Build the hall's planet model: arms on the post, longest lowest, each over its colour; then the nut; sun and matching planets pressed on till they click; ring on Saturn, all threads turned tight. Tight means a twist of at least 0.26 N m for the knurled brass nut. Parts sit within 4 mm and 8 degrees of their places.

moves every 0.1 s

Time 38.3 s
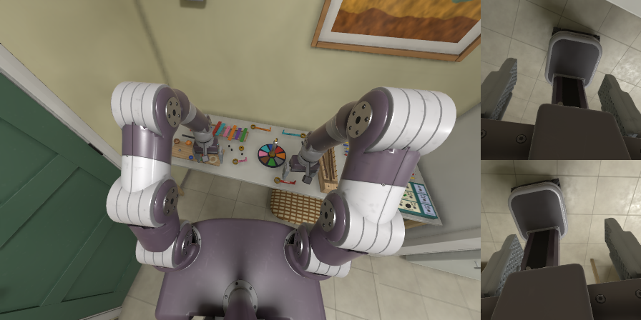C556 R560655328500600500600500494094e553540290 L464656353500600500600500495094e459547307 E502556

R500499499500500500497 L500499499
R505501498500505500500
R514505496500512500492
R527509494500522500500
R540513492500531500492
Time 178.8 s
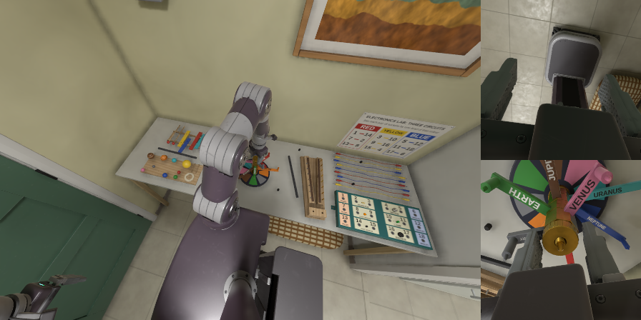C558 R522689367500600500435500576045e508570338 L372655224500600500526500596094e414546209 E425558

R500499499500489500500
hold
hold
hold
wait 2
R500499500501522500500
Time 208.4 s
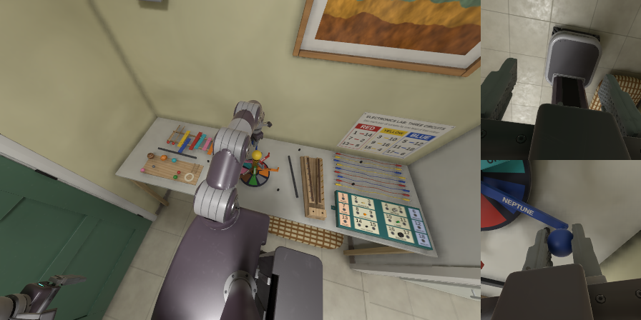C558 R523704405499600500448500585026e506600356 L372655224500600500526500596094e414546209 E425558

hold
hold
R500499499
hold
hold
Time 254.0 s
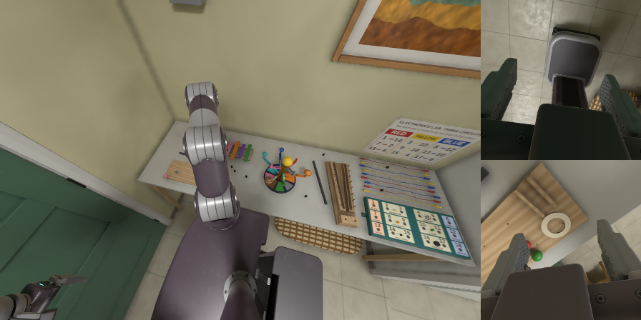C558 R470699359503598483571486431078e470577348 L372656224500600500526500596094e415546209 E425558

R446512488499456510500
R451511485499460509500
R462508486500469508500
R474505490500479506500
R488502495500489503500
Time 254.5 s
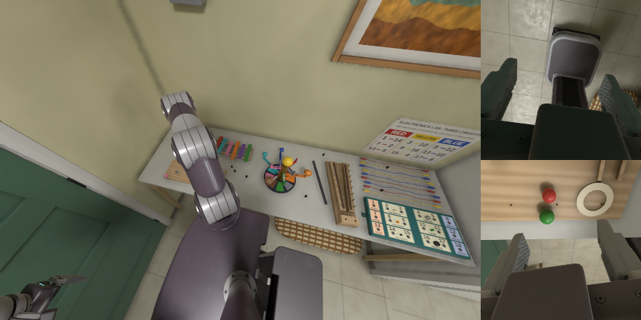C558 R445705354500599483600499497078e454582345 L372656224500600500526500596094e415546209 E425558

R497500498
hold
hold
R500509501500500501485
R499519502500500500460
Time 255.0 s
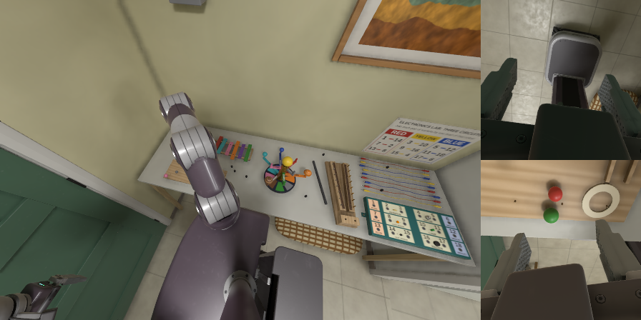C558 R444707354500598483600500500063e453584345 L372656224500600500526500596094e415546209 E425558

R499529504500500500473
R499535505500500500496
R500534504
R501528501
R501520499
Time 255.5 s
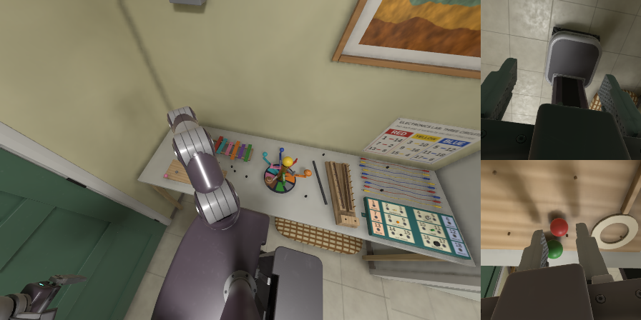C558 R443722356500598482600500500034e451600349 L372656224500600500526500596094e415546209 E425558

R501513499
R500506499
hold
hold
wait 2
R500499499501500500466
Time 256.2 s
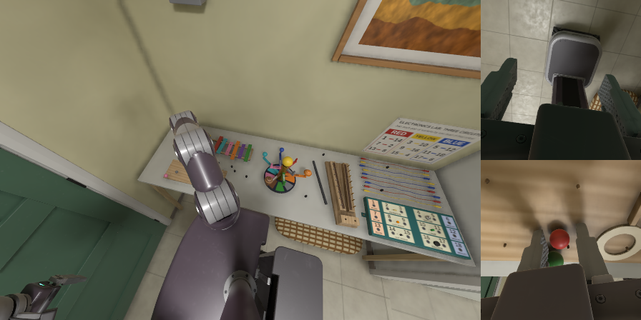C558 R443727356500598482600500500034e451604350 L372656224500600500526500596094e415546209 E425558

hold
R500499499
hold
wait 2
R500497499
R500489499
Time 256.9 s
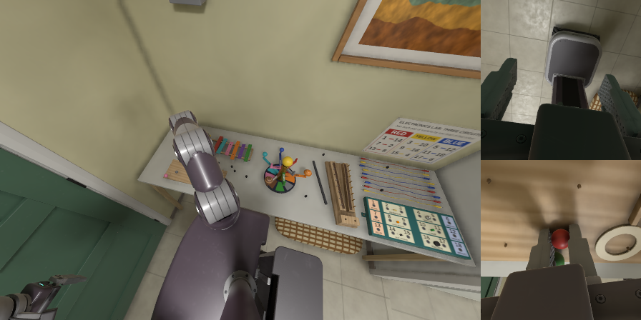C558 R443727356500599483600500500020e451604349 L372656224500600500526500596094e415546209 E425558

R501479499
R501467500
R502458500
R503450501499499500500
R504445503499497500500
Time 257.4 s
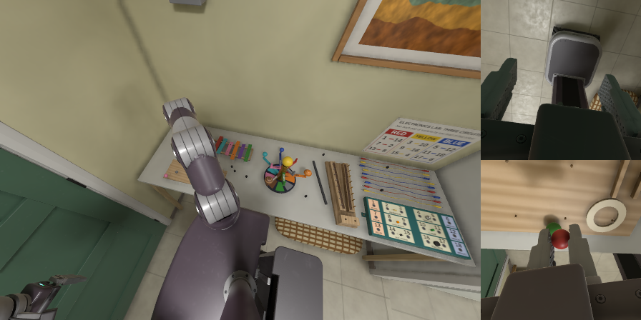C558 R444709356500599484600500501020e453586346 L372656224500600500526500596094e415546209 E425558

R506441505500497500500
R508439506500496500500
R516440506500493500500
R526444506500490500500
R540456507500486500500
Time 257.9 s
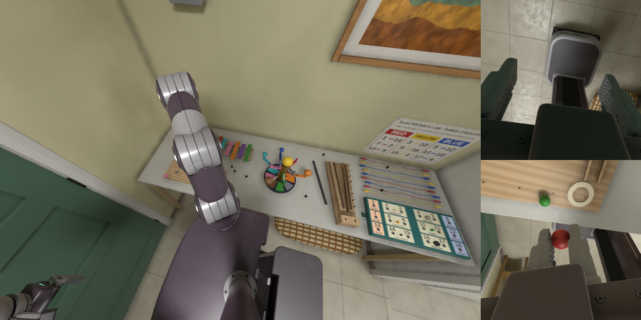C558 R449681360500599485600501510020e463561337 L372656224500600500526500596094e415546209 E425558

R552469508501482500500
R560482507502480499500
R564492506502479499500
R565498505502478499500
R565500505501478499500
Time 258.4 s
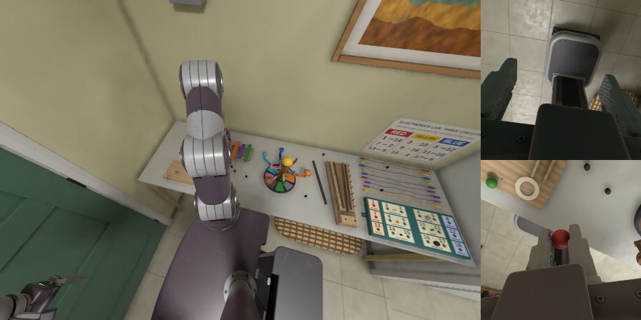C558 R481670363504599488589502546020e480554333 L372656224500600500526500597094e415546209 E425558

R565500505501478498500
R565499505502478498500
R565499505502478498500
R565499505501479498500
R565499505500479498500
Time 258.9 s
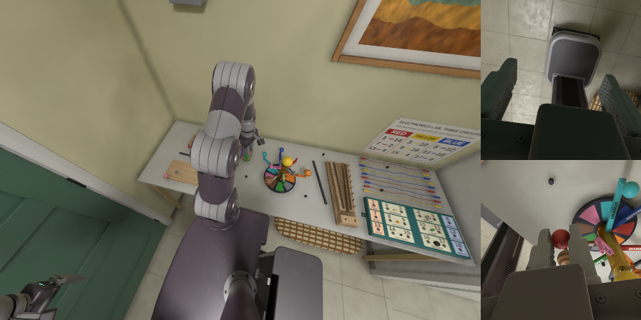C558 R514670366508599492564501577020e498555334 L372655224500600500526500596094e414546209 E425558

R565499505501478497500
R565500505501478497500
R565500505500478497500
R565500505500478497500
R564503505500479497500
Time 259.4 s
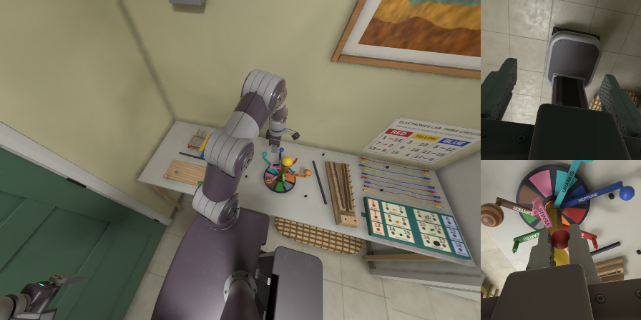C558 R548670369512599497528500596020e515561333 L372655224500600500526500596094e414546209 E425558

R562509505500480497500
R557517504500481497500
R543527503500485497500
R529533502500490497500
R517529501501494498500
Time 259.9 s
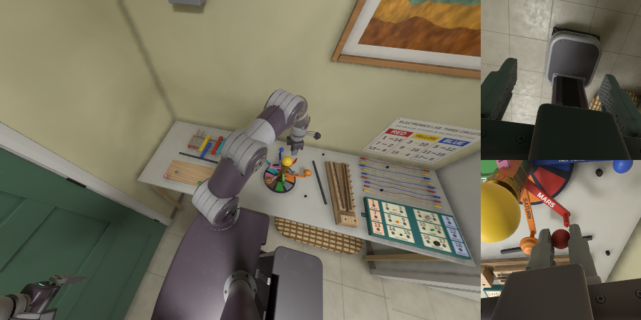C558 R573681371516599500499500600020e529576335 L372655224500600500526500596094e414546209 E425558

R509521501501496498500
R504510500
R501503499
R500499499500500500500
R500499499
hold
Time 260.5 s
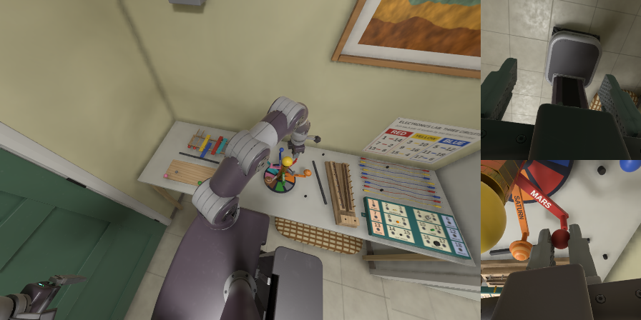C558 R576687371517599501496500600020e532581336 L372655224500600500526500597094e414546209 E425558

R501500499
R508504500
R516509501
R516514501
R512517501
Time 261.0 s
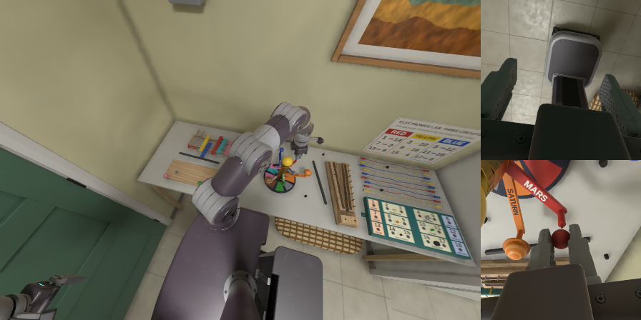C558 R580690372517599501496500600020e535587337 L372655224500600500526500596094e414546209 E425558

R506514500
R501510499
R499504499
hold
hold
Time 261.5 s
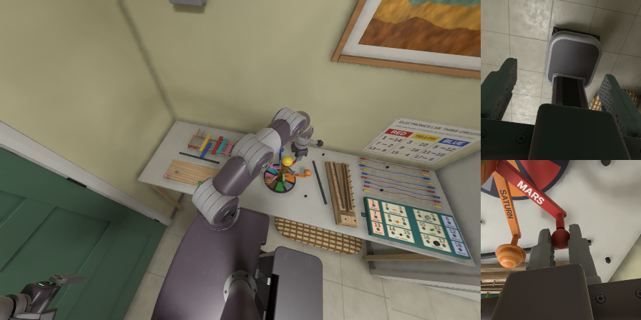C558 R583695373517599501496500600020e537592337 L372656224500600500526500597094e415546209 E425558

hold
R501502499
R501504499
R501506499
R501508499
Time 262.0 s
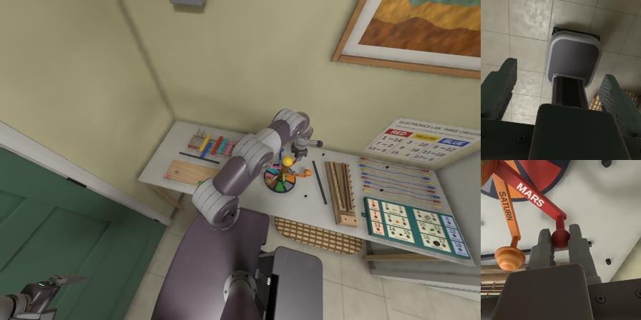C558 R583696373517599501496500600020e537593338 L372656225500600500526500597094e415546209 E425558

R501509499
hold
hold
R502504499
R502501499500500500513
R502500499
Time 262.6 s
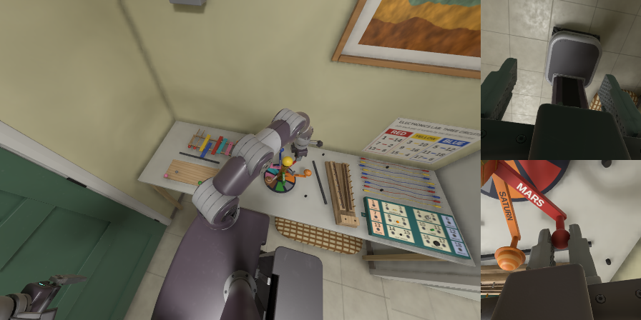C558 R583696373517599501496500600020e537592338 L372656225500600500526500596094e415546209 E425558

hold
hold
hold
hold
R499496499
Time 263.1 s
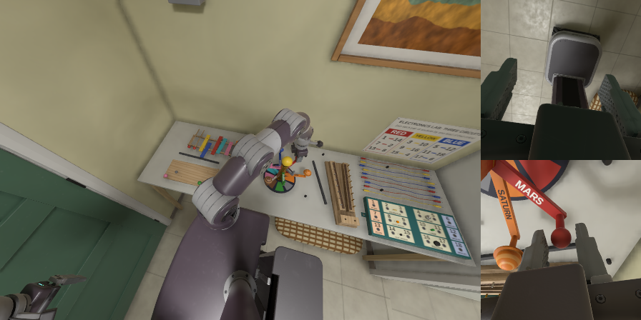C558 R583697372517599501496500600033e536592337 L372655224500600500526500596094e414546209 E425558

R498488499
R498477499500500500511
R497462499500501500500
R493451498500502500536
R485448496500504501500
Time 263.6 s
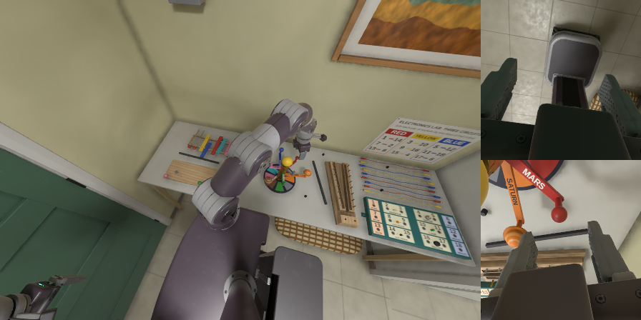C558 R581682372518598501497499600069e533580335 L372655224500600500526500597094e414546209 E425558

R476451494500507502512
R462461493500512502500
R449472491500516502500
R440484489500519502500
R436492488500520503500
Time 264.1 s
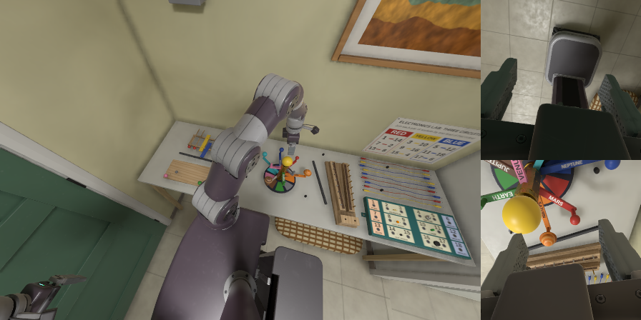C558 R560664368516599498521498598081e519560330 L372655224500600500526500596094e414546209 E425558

R434497488500521503500
R434499487500521503503
R434500487500520503500
R435500487499520503500
R434499487499521502500
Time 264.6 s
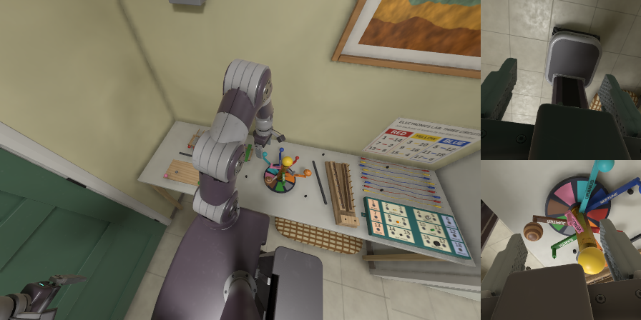C558 R526663363511599494555499583084e502551328 L372655224500600500526500596094e414546209 E425558

R434499487499521502500
R434500487499520502500
R434500487499520502500
R434499487499520502500
R434499487499521502500
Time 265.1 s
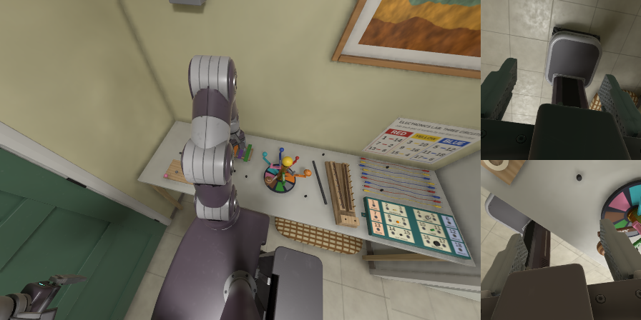C558 R491663357508599490582499557084e484548326 L372655224500600500526500596094e415546209 E425558

R434499487498521502500
R434500486498521502500
R435503486498520501500
R437509486498520501500
R442521486498519501500
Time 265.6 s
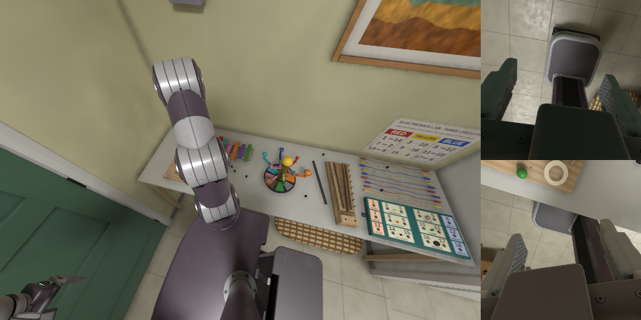C558 R457665351504599486597499523084e467550325 L372656225500600500526500596094e415546209 E425558

R451535485498517501500
R467549486499512502500
R481557488499508502500
R491557490500506501500
R495553491500504501500
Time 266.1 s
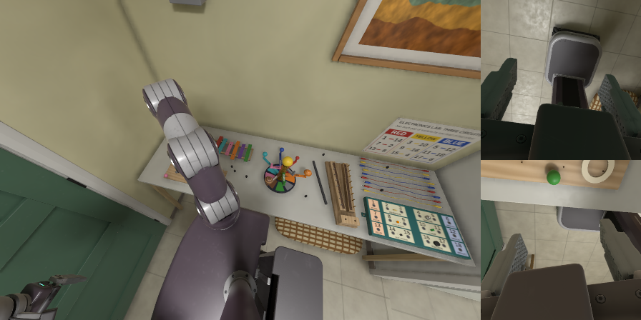C558 R441691345501598483600499502084e452569335 L372656224500600500526500596094e415546209 E425558

R497540493500502501500
R499526495501502501500
R500513497
hold
hold
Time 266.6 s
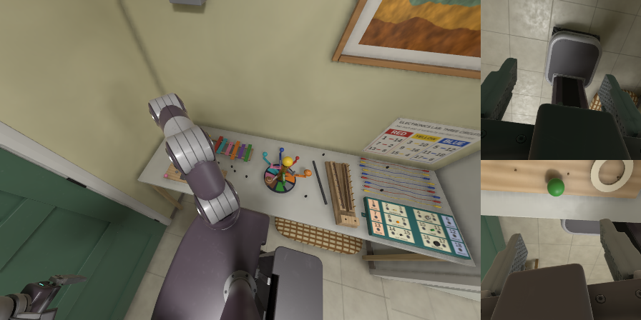C558 R440703343500599483600500500084e449579339 L372656224500600500526500596094e415546209 E425558

R500499499500500500500
hold
hold
R501508501500500500483
R501519503500500500460
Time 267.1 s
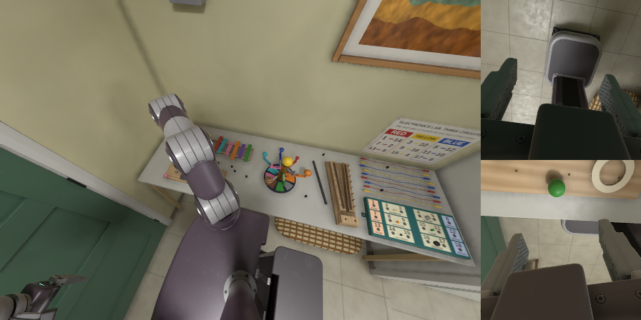C558 R440705344500598483600500500067e448581340 L372656224500600500526500596094e415546209 E425558

R501529505500500500473
R501536505500500500494
R501535503
R501528501
R501520500
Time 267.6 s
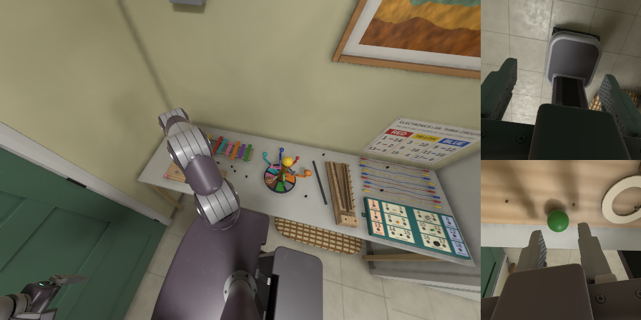C558 R440722346500598482600500500038e447598344 L372656224500600500526500596094e415546209 E425558

R501514499
hold
R501501499
hold
hold
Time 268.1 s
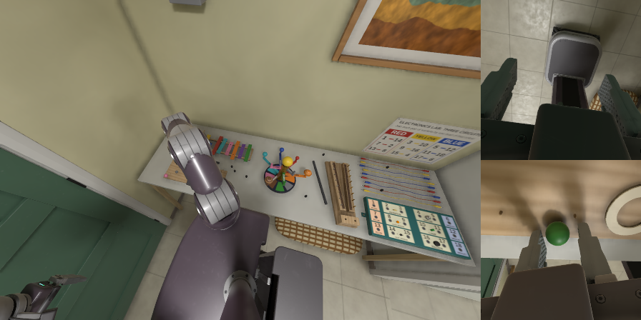C558 R440726346500598482600500500038e447601345 L372656224500600500526500596094e415546209 E425558

R499499499
R498499499501500500462
hold
hold
hold
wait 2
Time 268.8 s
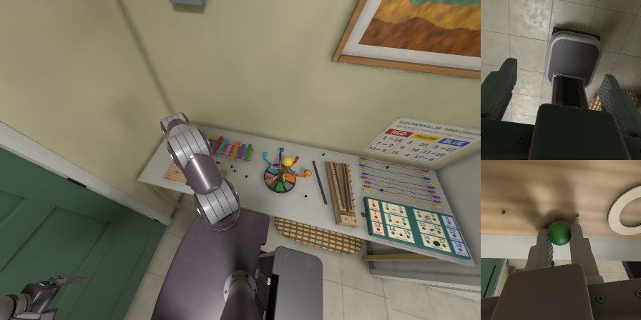C558 R439726346500599483600500500023e446601344 L372656224500600500526500596094e415546209 E425558

R500497499
R500489499
R501480499
R504469500
R508461503499499500500
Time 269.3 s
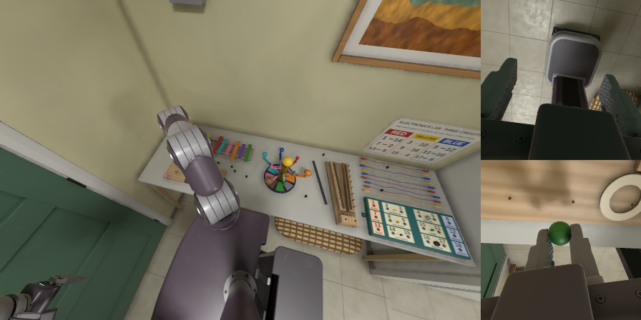C558 R440716347500599484600500500023e447594343 L372656224500600500526500596094e415546209 E425558

R518459509499497500500
R529460516500495500500
R538462520500494500500
R544464522500494499500
R549469520500493499500
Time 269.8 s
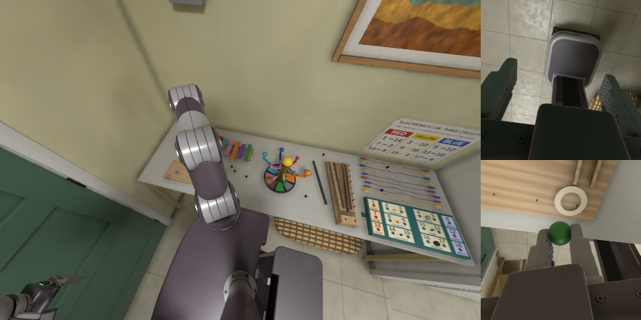C558 R458696356500599483600501510023e462575344 L372656224500600500526500596094e415546209 E425558

R553474517500492499500
R558480511500492498500
R561486506500492498500
R563492502500492499500
R563497499500492499500
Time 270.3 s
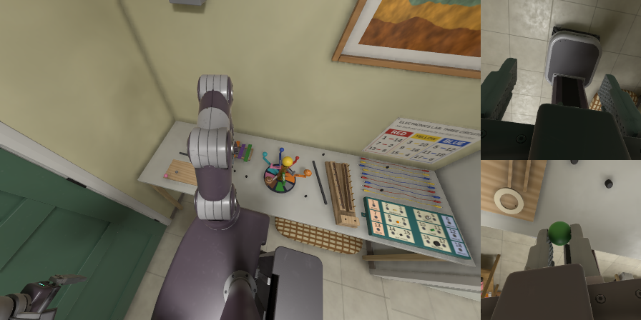C558 R489688360502599484597502524023e483568344 L372656224500600500526500596094e415546209 E425558

R564499497501492498500
R564499496501492498500
R563498494500492498500
R562497491500492498500
R561496487500492499500
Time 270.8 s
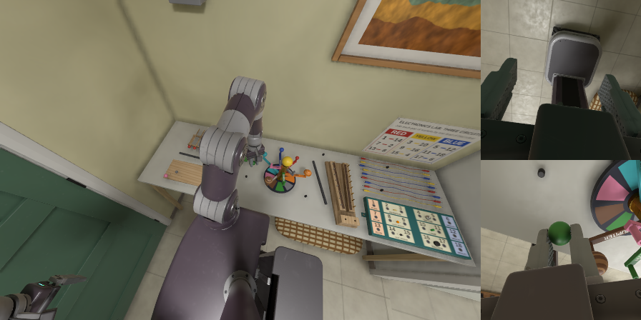C558 R521688357505599485592501538023e504568340 L372655224500600500526500596094e414546209 E425558

R560494482499492499500
R558491476499492498500
R554489471500492498500
R548489469500493499500
R541490472499494499500
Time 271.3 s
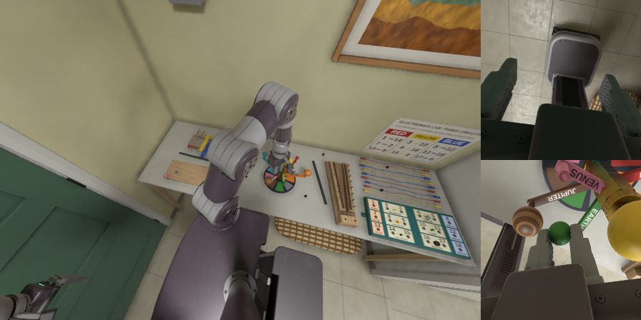C558 R546684345507599486587501549023e521565329 L372655224500600500526500596094e414546209 E425558

R531492478499496499500
R520495485499497499500
R510497492
hold
hold
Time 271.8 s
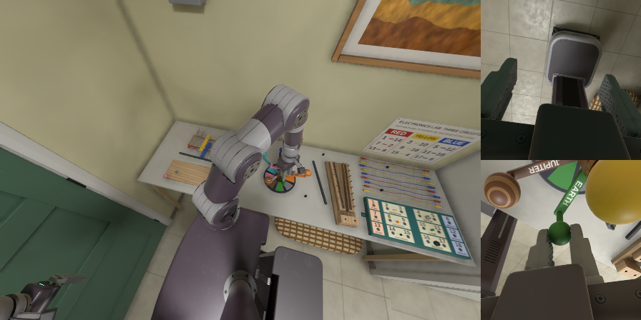C558 R556682338509599485584500554023e526564324 L372655224500600500526500596094e414546209 E425558

hold
R500499499
R501500498
R504504491
R508508485
R508513485500500499500
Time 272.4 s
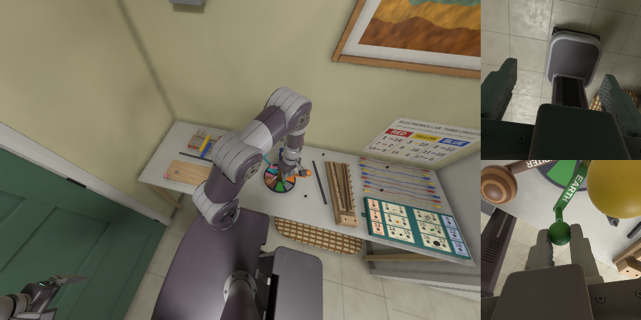C558 R558684335509599485585501553023e528566323 L372655224500600500526500596094e414546209 E425558

R506516488
R502514493
R500509497
R499504499
hold
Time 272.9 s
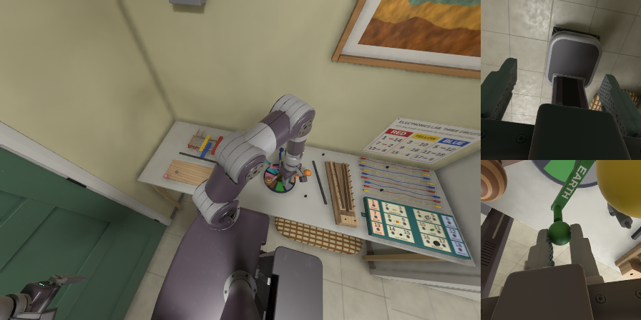C558 R559689333509598485585500553023e531570323 L372656225500600500526500596094e414546209 E425558

R500502499
hold
hold
R501501499
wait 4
R502501498
R501502498
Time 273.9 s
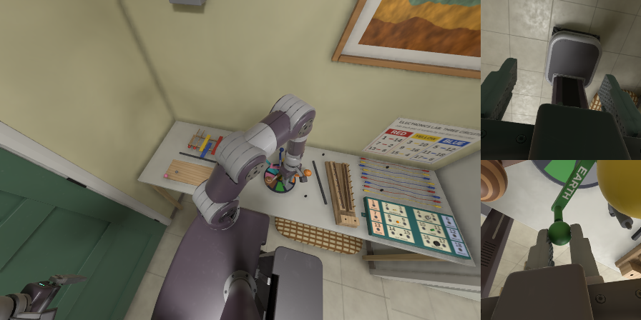C558 R559689332509599486585500553023e531570323 L372656224500600500526500596094e415546209 E425558

R500502498
hold
R499502499499500500500
hold
R500501499
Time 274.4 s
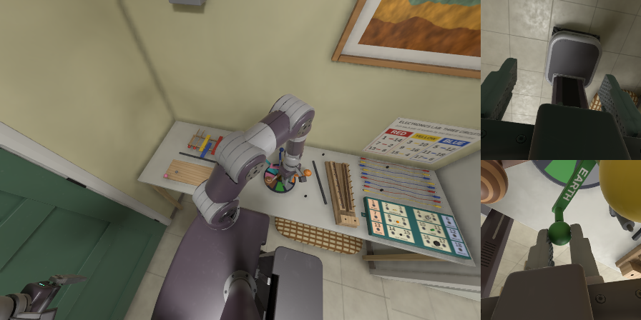C558 R559690332509598485585500553023e531570323 L372655224500600500526500596094e414546209 E425558

R501500499
R501500499
R501501499
R500502499
R500503499
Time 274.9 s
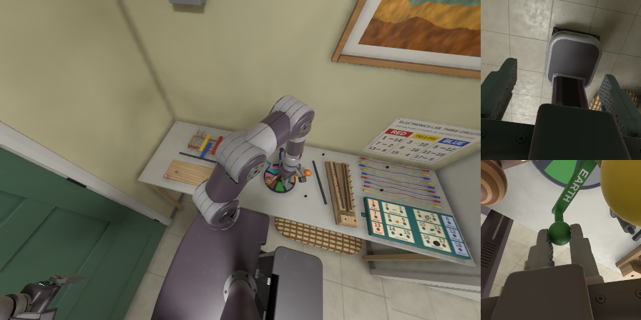C558 R559691333509598485584500553023e531571324 L372655225500600500526500596094e415546209 E425558

R500504499
R500504499
hold
R500505499
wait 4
R501500500
hold
